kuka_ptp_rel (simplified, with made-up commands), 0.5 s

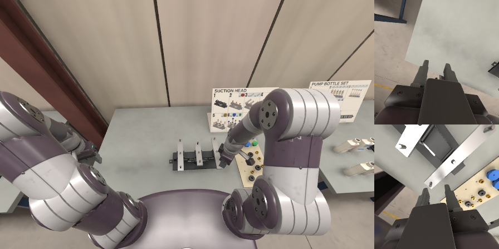R joints 4 -3 36 128 3 19 -62, 289 -202 142, 0 2 -100, 82 -58 -1, 40. L joints 44 14 14 117 0 35 -26, 297 414 189, -1 0 -100, 30 -96 0, 40. Torso joints 765. Base. Camera 17 -3 785, 63 -3 -78, -5 -100 0

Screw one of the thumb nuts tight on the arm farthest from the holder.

R: PTP_REL {A1 24.74, A2 7.31, A3 4.80, A4 -4.17, A5 0.82, A6 -7.82, A7 -54.18}
R: GRIP(37.5)
L: PTP_REL {A1 0.03, A2 -0.04, A3 0.01, A4 0.05, A5 0.02, A6 -0.02, A7 -0.05}
